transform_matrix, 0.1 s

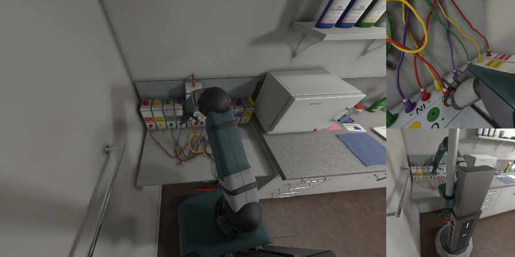R 694 66 965, 53 -52 -67, 7 81 -58, 2, tips 15 35 124, 16 59 126, 7 45 62. Base. Head -10 49. Camera 16 161 1661, 64 -11 -76, -17 -99 0
matrix: -0.847 0.073 0.526 0.694 -0.254 0.815 -0.521 0.066 -0.467 -0.575 -0.672 0.965; gripper: 0.002; thumb: 0.015 0.035 0.124; index: 0.016 0.059 0.126; middle: 0.007 0.045 0.062
base: 0.000 0.000 0.000
head: -0.169 0.861

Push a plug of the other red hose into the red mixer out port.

matrix: -0.849 0.080 0.522 0.703 -0.246 0.814 -0.526 0.064 -0.467 -0.575 -0.672 0.967; gripper: 0.000; thumb: 0.021 0.071 0.105; index: 0.023 0.022 0.105
head: -0.171 0.861
